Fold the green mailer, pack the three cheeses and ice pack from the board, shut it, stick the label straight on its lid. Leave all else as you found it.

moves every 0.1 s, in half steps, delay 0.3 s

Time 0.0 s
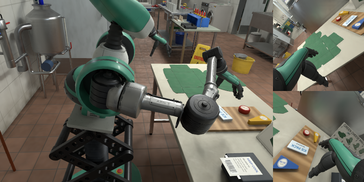C529 R606610447500600500600500503096t515488623i521606624m504606625r487607622l472604602e550583370 L543601556500600499400500499096t515512623i521394624m504394625r487393622l472396602e462613556

hold
R500490500e498472494 L498492501e508502497
R497474500e496430488 L497476500e521500491
R499460498500500497500e489404489 L497464500e527490489
R499466498e487410493 L497466500e521486489
R500484500501500502500e490436497 L500480500e519494488
Re497468500 L503496500e514504492
R503504500
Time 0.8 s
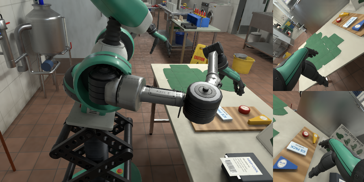C529 R606603447501600500600499503096t515488623i521606624m504606625r487607622l472604602e548567368 L543594556501600499400501499096t515512623i521394624m504394625r487393622l472396602e466611554

hold
hold
hold
B500501500
B500506500
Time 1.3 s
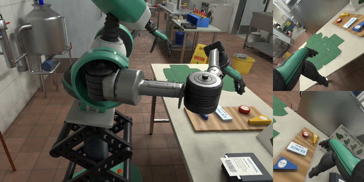C529 R606603447499600500600501503096t515488623i521606624m504606625r487607622l472604602e548563368 L543594556500600499400500499096t515512623i521394624m504394625r487393622l472396602e468612553

B501512501
R500500503 B501520501
B502526502
B502533502
B502538502
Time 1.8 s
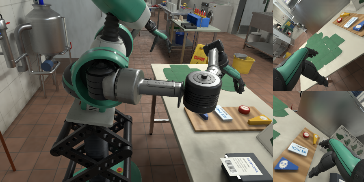C529 R606603451500600501600500503096t515488623i521606624m504606625r487607622l472604602e548563372 L543594560500600500400500499096t515512623i521394624m504394625r487393622l472396602e468612558

B502543502
B503548502
B503552503
B503556503
B503559503
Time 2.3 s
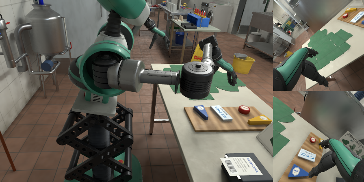C529 R607603473500600501600500504096t515488623i521606624m504606625r487607622l472604602e549563393 L543594581500600499400500498096t515512623i521394624m504394625r487393622l472396602e468612578

B504563503
B504564504
B503565504
B503565504
B504565503
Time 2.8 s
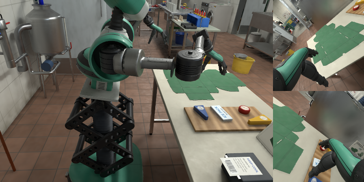C529 R608603506500600501600500505096t515488623i521606624m504606625r487607622l472604602e551563425 L542594614500600499400500497096t515512623i521394624m504394625r487393622l472396602e468612610

B504564503
B503563503
B503560503
B503557503
B503553503
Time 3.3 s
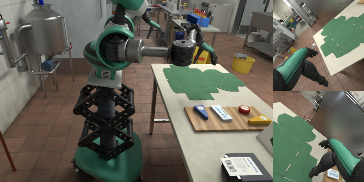C529 R608603542499600500600501506096t515488623i521606624m504606625r487607622l472604602e552563460 L541594648500600499400500496096t515512623i521394624m504394625r487393622l472396602e467612643

B503549503
B503543503
B502538502
B502533502
B502527501
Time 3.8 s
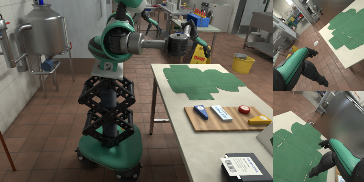C529 R608603570500600500600500507096t515488623i521606624m504606625r487607622l472604602e553563488 L540594676500600499400500495096t515512623i521394624m504394625r487393622l472396602e466612670

B501520501
B500513501
B500507501
hold
hold
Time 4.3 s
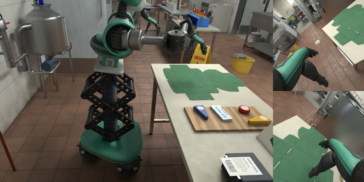C529 R608603584499600500600501507096t515488623i521606624m504606625r487607622l472604602e553563501 L539594690500600499400500494096t515512623i521394624m504394625r487393622l472396602e465612683

hold
hold
hold
hold
R497500502501500502500
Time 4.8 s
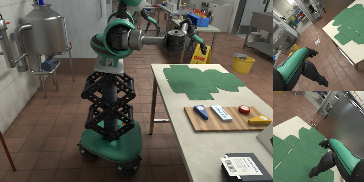C529 R608603584499600500600500508096t515488623i521606624m504606625r487607622l472604602e553563502 L539594690500600499400500494096t515512623i521394624m504394625r487393622l472396602e465612683

R495504509506502505500
R489508519513502510500
R484512528521504517500
R480512536527504522500
R473514544532506528500e502518506
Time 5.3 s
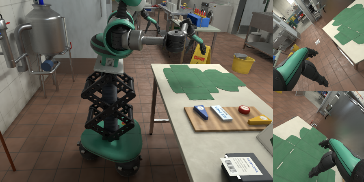C529 R606604587494600507600505507096t515488623i521606624m504606625r487607622l472604602e553564502 L539594690500600499400500494096t515512623i521394624m504394625r487393622l472396602e465612683

R468510553538510533500e500520507
R464506561543512540500e500528510
R461498568548514546500e499536511
R461490571554518554500e499542511
R465476572559524560500e497544510
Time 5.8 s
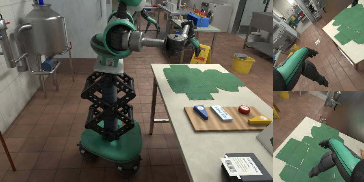C529 R598606600471589535596529505096t515488623i521606624m504606625r487607622l472604602e554570504 L539594690500600499400500494096t515512623i521394624m504394625r487393622l472396602e465611683

R471462570563526568500e495548514
R483448563566530576500e491552512
R499434554569534583500e489554511
R518426539571538592500e487558513
R546422523574542602500e481564515
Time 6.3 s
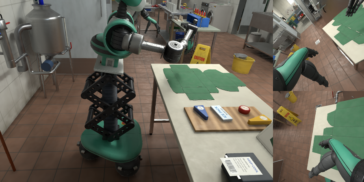C529 R589595621448524582562576517096t515488623i521606624m504606625r487607622l472604602e553582507 L539594690500600499400500494096t515512623i521394624m504394625r487393622l472396602e465612683

R578430506578548614500e477568516
R594454498573552611500e474564515
R589484494560552595500e476556511
R570504496547550577500
R554516494541548567500
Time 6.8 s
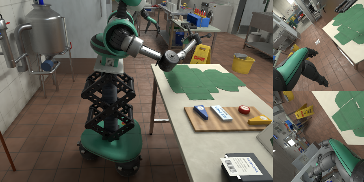C529 R605576625496445583502583555096t515488623i521606624m504606625r487607622l472604602e548597511 L539594690500600499400500494096t515512623i521394624m504394625r487393622l472396602e465612683

R541520488539546561500
R534526482542544558500
R528532471545544559500
R519542463550544558500e475534510
R510548454551544557500e475532507
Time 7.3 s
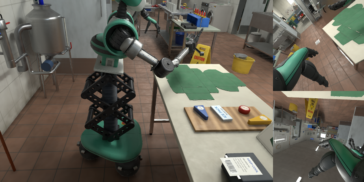C529 R623580621564437545490551586096t515488623i521606624m504606625r487607622l472604602e542607513 L539594690500600499400500494096t515512623i521394624m504394625r487393622l472396602e465612683

R501552449553544552500e473532508
R493560442555544551500e475530507
R489562433558546549500e476526506
R497564411560552552500e481520502
R523564376564560557500e491508495
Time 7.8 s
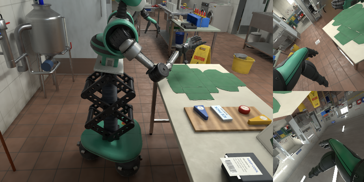C529 R626594607595471490512506599096t515488623i521606624m504606625r487607622l472604602e536615515 L539594690500600499400500494096t515512623i521394624m504394625r487393622l472396602e465612683

R551562347563564562500e505494486
R560552342556558563500e515482481
R551538357551550559500e520478477
R534528378549542553500e520474477
R517520398546536550500e519476478
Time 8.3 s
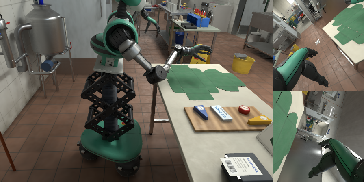C529 R633614573575537446564477574096t515488623i521606624m504606625r487607622l472604602e535616512 L539594690500600499400500494096t515512623i521394624m504394625r487393622l472396602e465612683

R506512412545532546500e516476478
R496506430543526543500e514478479
R490498442541522539500e513478480
R486492455538518536500e512480483
R483488465537514532500e509480483
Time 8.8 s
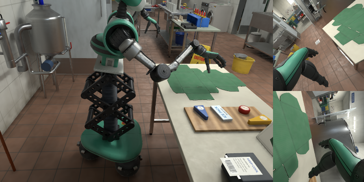C529 R636621547531583454591489541096t515488623i521606624m504606625r487607622l472604602e539610506 L539594690500600499400500494096t515512623i521394624m504394625r487393622l472396602e465612683

R482484473534512527500e508482484
R483480478528510524500e507484487
R482482483524506522500e507488490
R485482487522504519500e505488491
R487482490518502514500e504490492
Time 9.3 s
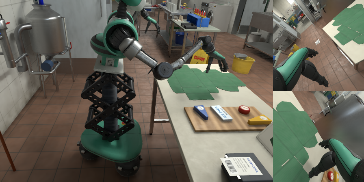C529 R630618540501598481596504528096t515488623i521606624m504606625r487607622l472604602e542605502 L539594690500600499400500494096t515512623i521394624m504394625r487393622l472396602e465612683

R490486493513502510500e502492493
R492490496510502507500
R495494496
R499498498501500502500
hold
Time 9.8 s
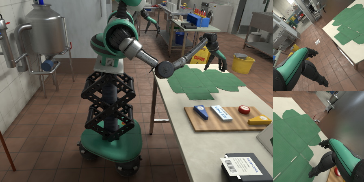C529 R626614538489599496596512527096t515488623i521606624m504606625r487607622l472604602e542603500 L539594690500600499400500494096t515512623i521394624m504394625r487393622l472396602e465612683

hold
hold
R503504500t500505501i500495501m500494500r500494500l500496502 L519524483t500495501i500505501m500506500r500506500l500504502e480494500
R506510501t500511501i500489501m500489500r500489500l500492504 L542550465500502500500t500489501i500511501m500511500r500511500l500508504e472496499
R508516501t500511501i500488501m500488500r500488500 L553570454t500489501i500512501m500512500r500512500
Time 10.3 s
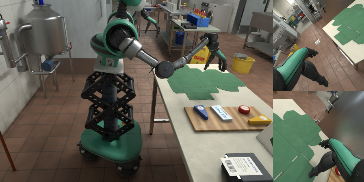C529 R626614538488599496596512527096t515488623i521606624m504606625r487607622l472604602e543603500 L539594690500600499400500494096t515512623i521394624m504394625r487393622l472396602e465612683

R510518500t500513500i500488500m500488500r500488500l500495502 L558576450500502500500t500487500i500512500m500512500r500512500l500505502
R510518500t500512500i500489500m500488500r500488500l501494503 L562580450500502500500t500488500i500511500m500512500r500512500l501506503
R510518500t500512500i500489500m500488500r500488500l501490503 L565580447500502500500t500488500i500511500m500512500r500512500l501510503
R510520500t500512500i500489500m500488500r500488500l500488502 L566576444499502498500t500488500i500511500m500512500r500512500l500512502e525510496
R511520501t500506500i500498500m500499500r500495500l500491501 L568570445499502498500t500494500i500502500m500501500r500505500l500509501e538510496
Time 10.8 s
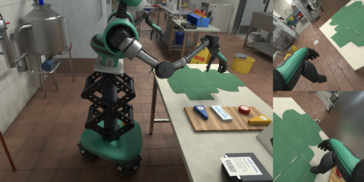C529 R628618538488599496595512527068t515505624i521588626m504589625r488589622l472595607e543604501 L552611679499600500400499495068t515495624i521412626m504411625r488411622l472405607e461612683

R513522500t501519497i500491499m500496499r500496500l500493500 L571558445500504500500t501481497i500509499m500504499r500504500l500507500e550504502
R513520500t500501500i500497500m500497500l500497500 L571544445500504500500t500499500i500503500m500503500r500502500l500503500
R513522500t500506499i500494499l500497500 L574530445t500494499i500506499l500503500
R513522500t499494501i500501500 L578518445500502500500t499506501i500499500
R513522500m500499500 L584512442500504500500
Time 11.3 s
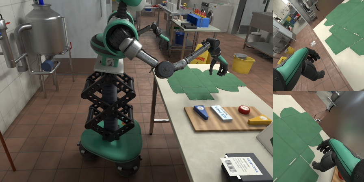C529 R632624538488599496596512527038t516524623i521575625m504578625r488578622l473580609e543604502 L570628665497600500400497498038t516476623i521425625m504422625r488422622l473420609e472612684

R511522501 L590512440498506501500e600516463
R511520501 L596512438500506503500
R511520501 L600510436500506503500
R513520500 L600508436501508502500
R510520500 L600506436501508502500
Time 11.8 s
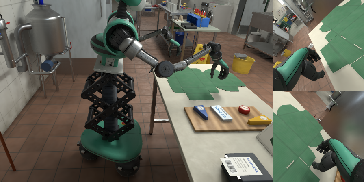C529 R635629538488599496595512527043t515518624i521576625m504576625r488577622l472579609e543604504 L592633650494600500400494502043t515482624i521424625m504423625r488423622l472421609e496614678

R510516500 L598506437501508502500
R510516500 L595506440500506503500
R508514501 L588506444500506503500
R507512502 L582502449500506500500
R506510501 L570502456500506500500
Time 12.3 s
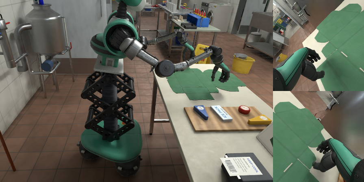C529 R638634538488599496596512527043t515518624i521576625m504576625r488577622l472579609e544603506 L617635634490599501401490509043t515482624i521424625m504423625r488423622l472421609e521611661

R506508501 L559502462500506500500
R504508499 L548500471500504500500
R503506500 L534500479
L519498488
hold
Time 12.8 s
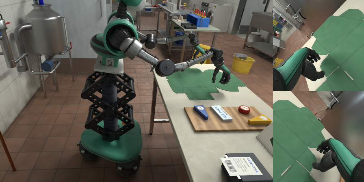C529 R639637539488599496596512527043t515518624i521576625m504576625r488577622l472579609e544603507 L633637624487599501402487514043t515482624i521424625m504423625r488423622l472421609e535601647

hold
hold
R506538505 L506538505
R514572512 L515574509
R513576510 L512578506
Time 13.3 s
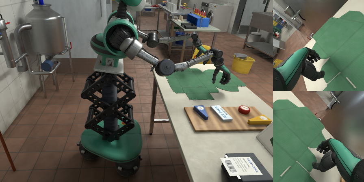C529 R640638539488599496596512527043t515518624i521576625m504576625r488577622l472579609e544603507 L636637622488599501402488514043t515482624i521424625m504423625r488423622l472421609e537600645

R508548504 L508550501
R500524500 L500522500
L497506500
Ri500502501
hold
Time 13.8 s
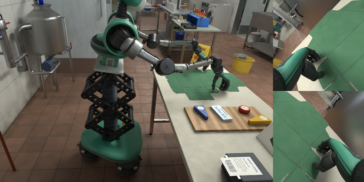C529 R642650540489599497596511527042t515518624i521575625m504576625r488577622l472579609e544603511 L638650624488599501402488514043t515482624i521425625m504424625r488423622l472421609e537601641

R497512500i501502501 B499500500
Ri501503501m500501501 B490499500
Li500499500 B475499500
Ri501503500 L494502499 B460498500
Ri501498500 Li500500501 B452498500
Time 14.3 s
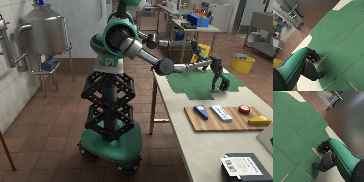C529 R642650540490599497596510527043t515518624i521575625m504576625r488577622l472579609e543604510 L637651623489599501402489514043t515482624i521424625m504424625r488423622l472421609e535601641

Ri501494500m500499499 Li500501501 B453498501
Ri500494500 Li500502500 B464498500
Ri500494500 B481499500
Ri500494500
hold
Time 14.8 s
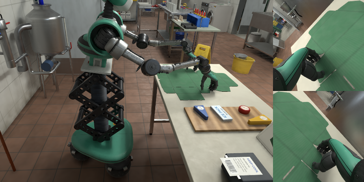C529 R619650538490599497596510527045t515518624i522579626m504576625r488577622l472579609e521604508 L614650621489599501402489514044t515482624i521423626m504423625r488423622l472421609e514601639

Ri499497500
Ri499502501 Li500498500
Ri499505501m500502501
Ri500505501 Li500498500
Ri500505500
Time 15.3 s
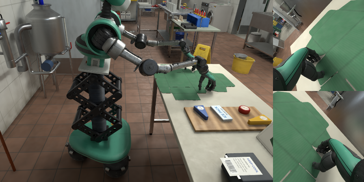C529 R619650538490599497596511527041t515518624i521571625m504576625r488577622l472579609e521604508 L614651621489599501402488514043t515482624i521425625m504424625r488423622l472421609e513601639

Ri500506500
hold
Ri500506501 Li501499501
R494500499500500500500i500506501 L494500499
R475500497i500507501 L473500498
R450500498 L450500498
R428502495500500503500 L429502497i500501500
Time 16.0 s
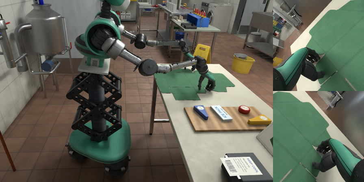C529 R618650538490599497596511527043t515518624i521574625m504577625r488577622l472579609e520604508 L614650621489599501402488514044t515482624i521424625m504424625r488423622l472421609e512602639

R416504496i500498500m500499500 L416504496
R412504494498500504500i500497500 L414506496i499502500
R417506494499500506500i500496500 L419508497i499502499
R428506495i500495500 L428508498i499503499
R441504495i500495500 L443504498501502504500
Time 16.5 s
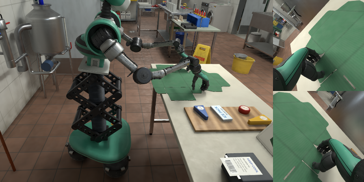C529 R604650537491600497596510527047t515518624i521581626m504577625r488577622l472579609e508617498 L599650620489599501402489514044t515482624i522422626m504424625r488423622l472421609e499614650

R460494498i500495500 L466494498i500503500
R479480499i500495500 L487480500t500505500i500498500m500496500r500496500l500496500
R488466501i500497499 L502466503t500508500i501492500m500492500r500492500l501494500
R486462505500500497500t500504500i500495500m500496500r500496500l500496500 L505462509499504498500
R468468514501502489500t500505500i500494500m500495500r500495500l500495500 L502470519499510496500i500495500l500496500
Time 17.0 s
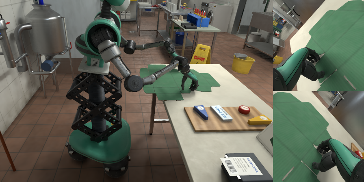C529 R589649536489599497596511527044t515518624i521576626m504576625r488577622l472579609e500622492 L585650619488599502402488514043t515482624i521424625m504423625r488423622l472421609e491618655

R447478523504504482500m500495500r500495500l500495500 L498478530497516492500
R426486532506504475500t500504500i500494500m500495500r500495500l500495500 L495482542495522491500
R412488537507504470500t500504500i500494500m500495500r500495500l500495500 L493486550494528489500
R402492540506504465500t500504500i500494500m500495500r500495500l500495500 L494486558493532488500
R399494543508504464500t500504500i500494500m500495500r500495500l500495500 L494486560492534486500
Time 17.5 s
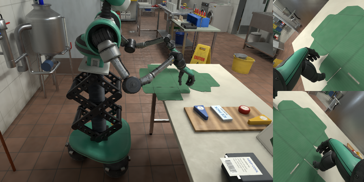C529 R581641540498600499597502526033t515522624i521569626m504571625r488572622l472574609e492626489 L586642624492600501403492523059t515490624i521416625m504416625r488415622l473413609e490616660

R402496543509504465500t500504500i500494500m500495500r500495500l500495500 L492488565491536485500
R405500543508506468500t500505500i500494500m500495500r500495500l500495500e397512488 L493490566491536485500
R407510544507506467500t500505500i500494500m500495500r500495500l500495500e394506491 L494494565492536486500
R408520541507504467500t500505500i500494500m500495500r500495500l500495500 L495494559492534486500
R408530541507504467500t500505500i500494500m500494500r500495500l500495500 L496494554493530488500
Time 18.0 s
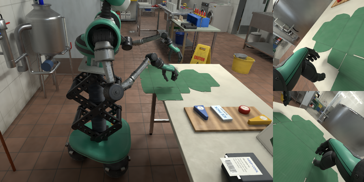C529 R557639550529595505593470521018t515528624i521559626m504563626r488564622l472566609e465633483 L584639639504600495414506550059t515490624i521416625m504416625r488415622l473413609e482614670

R412532540506504468500t500505500m500494500r500495500l501495500 L495492546494526489500
R426530535505504474500t500505500m500494500r500494500l501495500e418484508 L497494535495520491500
R447524526504502482500t500505500m500495500r500494500l500495500e450486503 L497498522498514494500
R474516512t500505500l500496500 L500500510
R494506505500500497500t500505500
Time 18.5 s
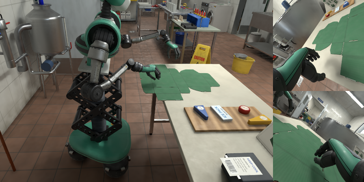C529 R535644561556582509581443514002t515536625i521551626m504554626r488556622l472558609e438630484 L583637653513598486431519570059t515490624i521416625m504416625r488415622l473413609e482611673

Rt501508497i500495498m500498498
Rt502515494i499491496m500496497
hold
Rt501510497i499494498m500498500
Rt500501499i500497499m500500501 Lt502500500i500498500
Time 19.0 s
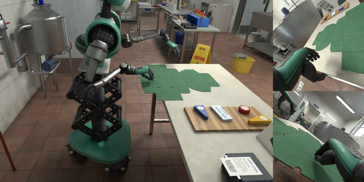C529 R531646563561579509578438512000t515541624i521551626m504550625r488551622l472553609e435629484 L583637655514598485435521573059t515490624i521416625m504416625r488415622l473413609e482610673

R499500498 Lt521492501i501488499m500493501r500498500
Ri500497499 Lt546467492i503467492m500478502r499488500l498495498
Ri500498499 Lt552443475i504456483m500455494r498468495l494485494
Lt531429458i504460478m500444479r496452483l491476487
Lt493434456i503477484m500462481r496461482l490472480
Lt487462472i502490491m500484489r498479486l494481485
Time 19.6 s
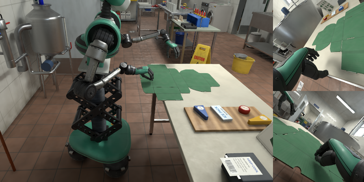C529 R530646563561579509578438512000t514541624i521551626m504549625r488551622l472553609e435629484 L583637655514598485435521573060t550472622i523393621m504400628r487407622l471410608e482611673

Lt486483488i501493493m500491491r499490491
Lt493495498r499493493l499496495
R501502502i500497499 L500510500499502498500
R504512499 L506542501494506495500t497499501
R507524500t501504499 L510576500490510493500
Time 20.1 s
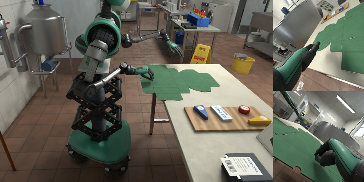C529 R530646563561579509578438512000t514541623i521551625m504549625r488551622l472553609e435629484 L583637655514598485435521573029t560398574i527358599m504349605r483359601l461379588e482611673

R510532500 L514596499487514490500t500501500
R508530501 L516596501487514490500t499500500
R507528500t502512496i499491497m500497498 L516582498488514491500
R507522500t504527487i498483492m501493496 L515560491492512493500
R504512499t506537477i497477488m501490494 L514530476498510497500
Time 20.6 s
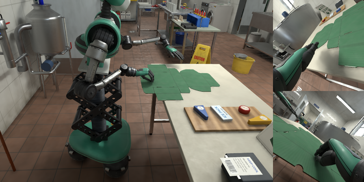C529 R532651563561579509578438512000t515542623i521552626m504550625r488551622l472553609e435630485 L585653655518595476442530576029t555396574i527357597m504347602r482356598l460378585e486614666

Rt505531482i498480490m501492495 L514510456500508500500
R500502500t507534478i498476487m501490494 L516500432502508499500
L518500408502508499500
L517502394500508500500
L516502389498506501500
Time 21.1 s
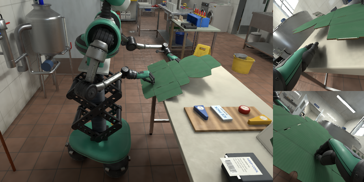C529 R533654563561579509578438512000t514548622i521551626m504548624r488551622l472553609e436630485 L589663648518593469451536579029t555396574i527357597m504347602r482356598l460378585e494613659

L513500396500504500500
L510500411500504500500
Rt506532479i498476488m499491495 L507500437499504498500
R501494502t504525485i498481491m498493497 L506498462
R501476502t503517490i499486494m499496498 L503500485
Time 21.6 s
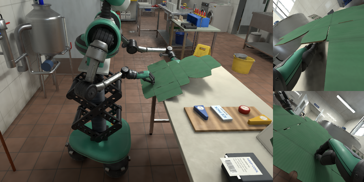C529 R533654563561579509578438512000t515548622i521552626m506548624r488551622l472553609e436630485 L593664621517594469456535582029t555396574i527357597m504347602r482356598l460378585e496617650

R510458500t502508495i500491497m501499500
R537448502t501500499i500496499m501501501
R561454504t500493501i499501500m500502501
R569476505i499500500m500502501 L500498500
R561502504e548516516
